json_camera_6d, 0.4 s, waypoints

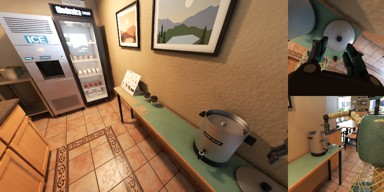R 599 289 411, -1 87 50, 74 34 -58, 56. Base. Camera 1454, 0 -87 -50
{"arm": {"position": [0.599, 0.289, 0.411], "rotation": [0.676, -0.363, 0.641, 0.737, 0.345, -0.582], "gripper": 0.056}, "base": [0.000, 0.000, 0.000]}

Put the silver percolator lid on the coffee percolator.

{"arm": {"position": [0.609, 0.426, 0.464], "rotation": [0.759, -0.321, 0.567, 0.651, 0.378, -0.658], "gripper": 0.056}, "base": [0.000, 0.000, 0.000]}
